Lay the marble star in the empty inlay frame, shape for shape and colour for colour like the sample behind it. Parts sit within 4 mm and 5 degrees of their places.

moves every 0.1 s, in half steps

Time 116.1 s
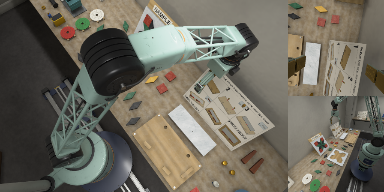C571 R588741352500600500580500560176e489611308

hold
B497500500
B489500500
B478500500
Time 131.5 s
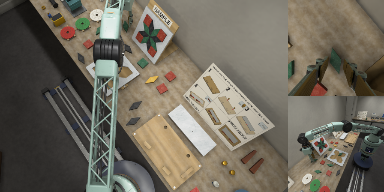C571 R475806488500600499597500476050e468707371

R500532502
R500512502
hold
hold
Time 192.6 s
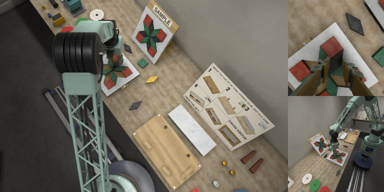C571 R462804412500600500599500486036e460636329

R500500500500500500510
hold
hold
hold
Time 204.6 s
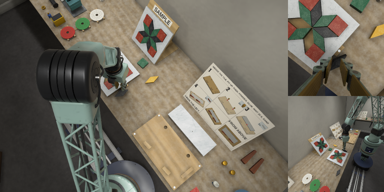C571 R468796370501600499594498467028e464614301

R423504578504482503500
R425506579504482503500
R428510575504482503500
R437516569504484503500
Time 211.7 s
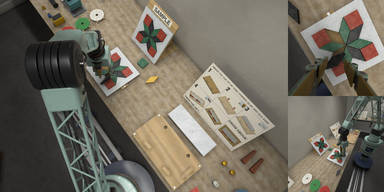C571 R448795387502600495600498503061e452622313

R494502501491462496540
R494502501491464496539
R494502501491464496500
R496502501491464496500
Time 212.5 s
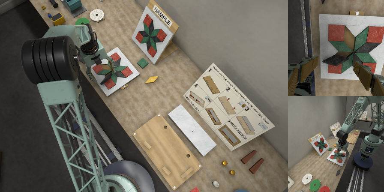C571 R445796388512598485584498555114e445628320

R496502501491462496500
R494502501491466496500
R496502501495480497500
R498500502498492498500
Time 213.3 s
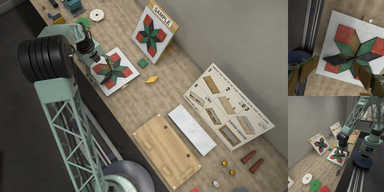C571 R444798388519597482568500573114e441631322

R507540493
R505528495
R503514496
hold
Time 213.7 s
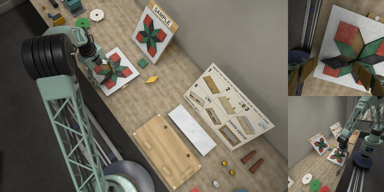C571 R446804387519597482567500574114e441634325

hold
R500500500500500500476
hold
hold
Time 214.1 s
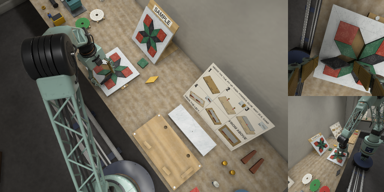C571 R446804387519597482567500574107e441633325

hold
hold
hold
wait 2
R500492500
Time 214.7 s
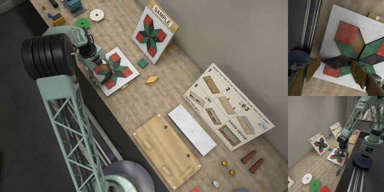C571 R446804387519597482567500574097e441633325

R500486500502500502500
R503482496510500512500
R507484493518500522500
R512484490525500528500
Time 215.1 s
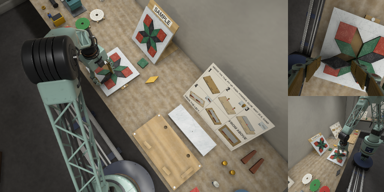C571 R447801386510599491567500574097e445628320

R515486489527500530500
R517492485525500529500
R521496486523500529500
R519500487520500524500
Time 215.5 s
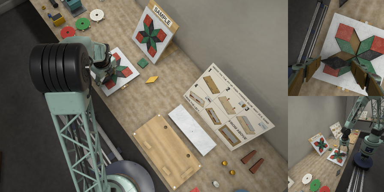C571 R450800383491599509567500575097e457619309

R517500489516500520500
R514502491513500517500
R512502492513500517500
R509502494513500517500
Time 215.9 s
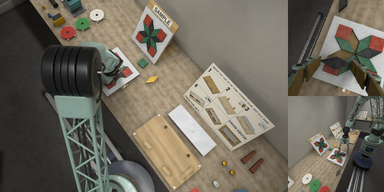C571 R452800381479596519567500574097e465617306

R509504494511500515500
R509504494511500515500
R508506491513500515500
R507504493515500517500
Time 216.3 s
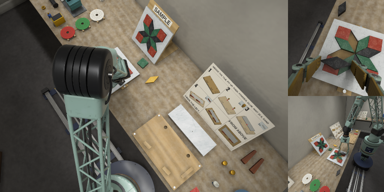C571 R454801379470591527567500574097e471618306

R507506495515500517500
R507504497511500515500
R504502501507500507500
hold
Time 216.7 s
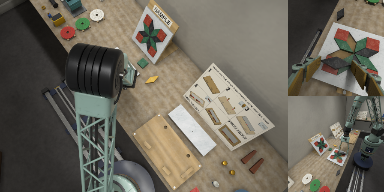C571 R455802379463586534567500574097e478619307

hold
R498500498
hold
R500502500
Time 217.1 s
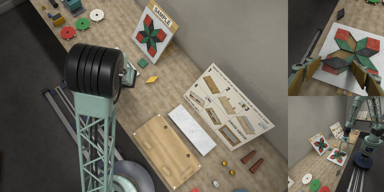C571 R455802379463587533567500574097e478619307

R500508500
R500512498500500500515
hold
hold
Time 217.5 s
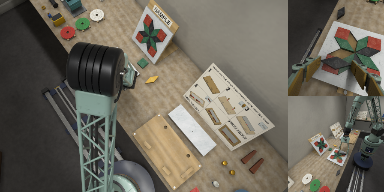C571 R455804379463587533567500574101e478620309

hold
hold
hold
R500496500498500498500
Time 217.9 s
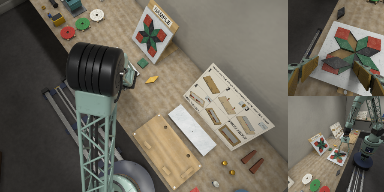C571 R455804379463587533567500574113e478620309

R500488500493500493500
R498480500488500487500
R500476502485502485500
R499478504486514489500
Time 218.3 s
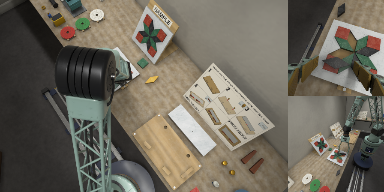C571 R455799379471592527568501573113e473617305

R500482502487526493460
R500486502489532496460
R498486502489532496460
R498488502489530496460
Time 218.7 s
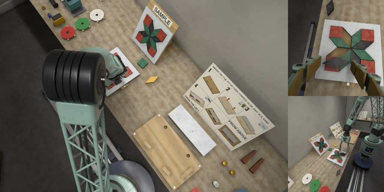C571 R455796379479595524583504556090e468614301

R498492502489530496460
R500494502489530496467
R500494502489530496500
R500496500488530498500
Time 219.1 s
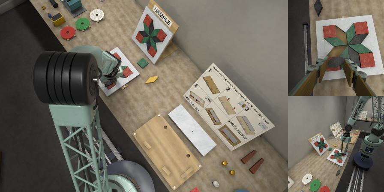C571 R455795380486597520593506536049e464613300

R498496500488532498500
R498496502489534496500
R498498502489534496500
R500500502487536495500
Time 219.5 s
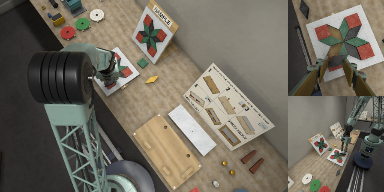C571 R455794380492599515599506512049e460613300

R500498502487536495500
R498498502487536495500
R500500502489534496500
R498502500487534495500
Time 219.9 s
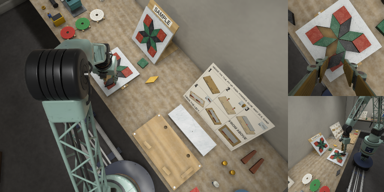C571 R454794380498600507599503486050e458615303

R498500502486536497500
R498500502488534498500
R500500500492522498500
hold
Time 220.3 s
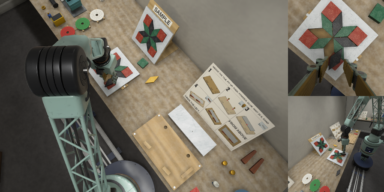C571 R454794380500600500594500466049e456617306

hold
hold
R498522502500504500500
R495542503500506500500
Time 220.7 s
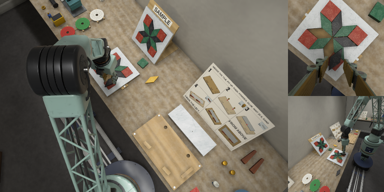C571 R454797380500600500594500465049e456618307

R495544505
R498528500
R500512500
hold
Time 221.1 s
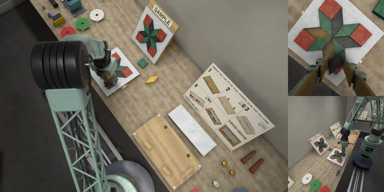C571 R453802381500600500593500464049e456622312

hold
R500500498500502500478
hold
R500500500500500500500
hold
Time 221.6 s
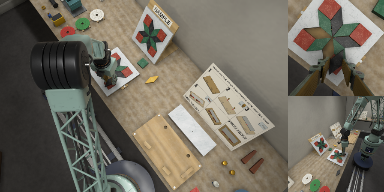C571 R453802381500600500593500463037e456621312

hold
hold
hold
hold
R499480504
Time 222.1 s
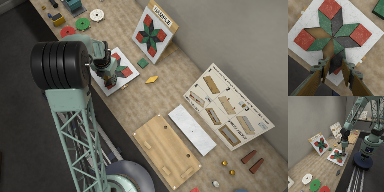C571 R453802381500600500593500464036e456622312

R493466513500498500500
R480472537500484500500
R472496558500468500500
R476518546498468500500
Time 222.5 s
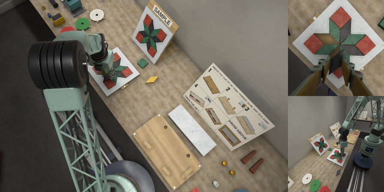C571 R449798389500600499597500478036e454622313

R487524522502476500500
R497518505504486501500
hold
hold
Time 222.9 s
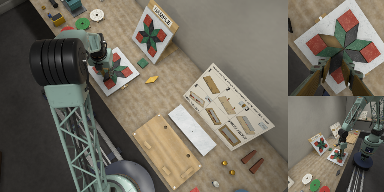C571 R449801390500600500599500486036e453625316

hold
R500504500
R500508500
R500510500
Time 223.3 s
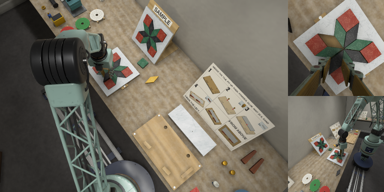C571 R449802390500600500599500486036e453625317

R500508500
R502510500
R502510500
R500508500
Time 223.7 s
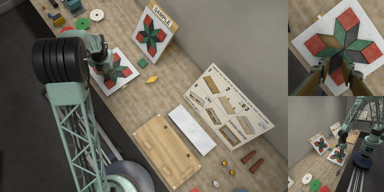C571 R449804390500600500599500486036e453626318

R500504500
R500502500
hold
hold
R500500500500500500514
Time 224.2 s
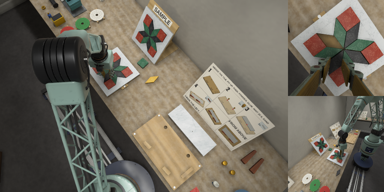C571 R449804390500600500599500486036e453627318

R500500500500500500510
hold
hold
hold
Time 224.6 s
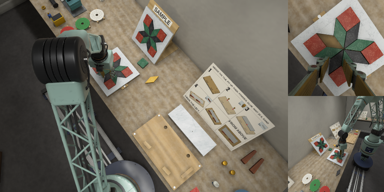C571 R449804390500600500599500486047e453627318

hold
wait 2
R498480502
R491462506500500500503
R464458525500494500500
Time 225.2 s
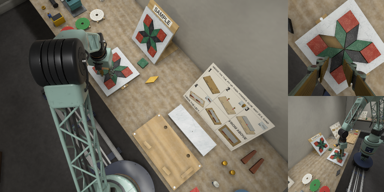C571 R447799391500600500599500486050e453625316

R437472548500488500500
R418486563500484500500
R414496564500484500500
R414504564500484500500
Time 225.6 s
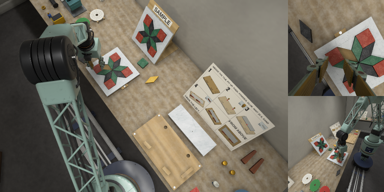C571 R431796404501600499600499497050e444628320

R416504565502486502500
R416502565502486502500
R416504563502484502500
R414508564504484503500
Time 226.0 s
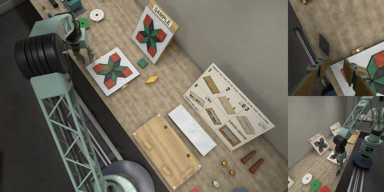C571 R413797417501600498600499508050e434637328

R420512561504486503500
R439518547504488503500
R461522529504490503500
R483516513
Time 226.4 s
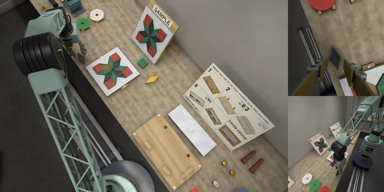C571 R402800426501600498599499516050e426646334

hold
hold
hold
R498522500
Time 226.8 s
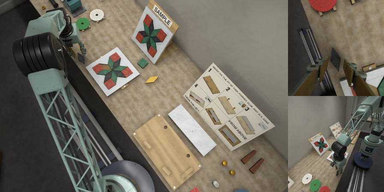C571 R402801426500600500599500516050e427646334

R498542500
R498546502
R500528500
R500510500
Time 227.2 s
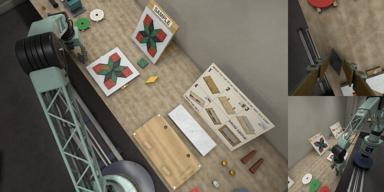C571 R402808426500600500599500516050e426650337

hold
hold
R500500500500500500478
hold
hold
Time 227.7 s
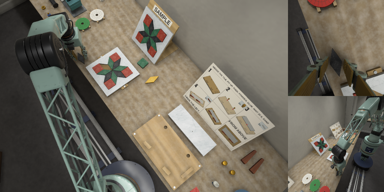C571 R402809426500600500599500516046e426650337

hold
hold
hold
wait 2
R500480500
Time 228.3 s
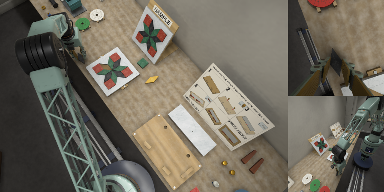C571 R402809426500600500599500516036e426650337

R505458497
R523442488500492500500
R545444480500482500500
R567460473500476500500
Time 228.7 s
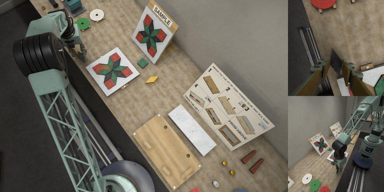C571 R406799424500600501597500522036e429643332

R580478467498476500500
R584494466496476499500
R584500466496478499500
R583500464498478498500
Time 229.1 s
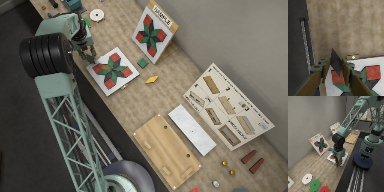C571 R423796417499600501592501539036e439636327

R585502464498476498500
R585506464498476498500
R578512469498478498500
R554520476498482498500
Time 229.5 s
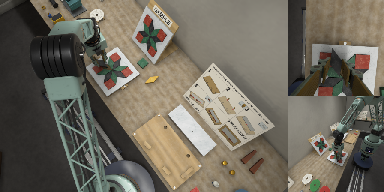C571 R441798409499600501584501554036e449631324

R527520489498486498500
R507514497
hold
R498500500
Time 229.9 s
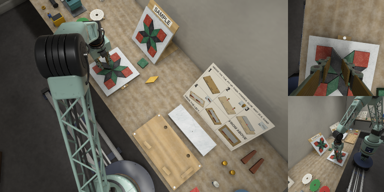C571 R444800408499600500580500560036e451632325

hold
hold
hold
R502502500
R502506500
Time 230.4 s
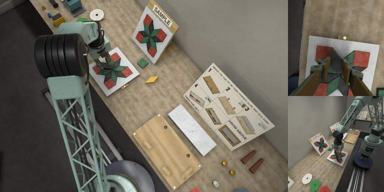C571 R444801408500600500580500559036e450632325

R502510500
R500510500
R500510500
R500508498500498498500
